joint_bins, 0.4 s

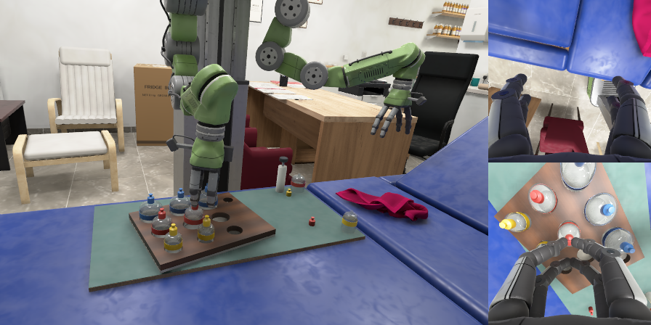R joints 13 -21 58 70 124 138 -33, 435 -295 798, -3 -5 -100, -83 55 0, 3, tips 19 -9 146, 18 10 146, -18 6 146, -18 -5 146. L joints 43 -21 81 52 60 -148 107, 376 469 886, 0 0 -100, 0 -100 0, 126, tips 18 74 147, 18 -74 147, -18 -74 147, -18 74 147. Torso joints 677. Base. Camera 1025 -590 1134, -78 53 -34, 53 84 7

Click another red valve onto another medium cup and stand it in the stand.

136 131 124 127 139 126 124 0 128 128 128 128 128 128 128 128 128 128 128 128 128 128 128 128 128 128 128 255 128 128 128 128 128 128 128 128 128 128 128 128 128 128 128 128
